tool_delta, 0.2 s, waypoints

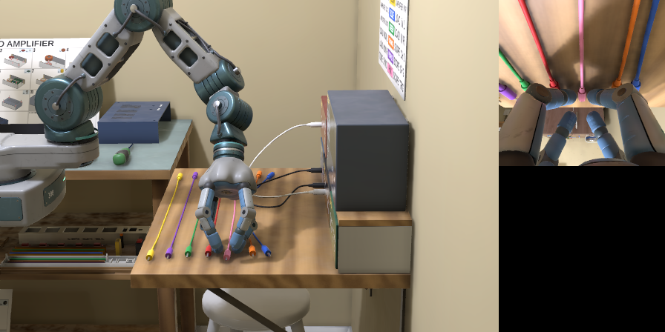R -51 573 1429, -3 80 -60, 68 -43 -59, 28, tips 0 -24 158, 24 0 158, 0 24 157, -25 0 158. Base. Camera 604, 0 29 96, 100 2 0

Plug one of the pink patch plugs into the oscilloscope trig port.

R503497505500500500501t500500500i501500499m500500500r500500500 B500500500
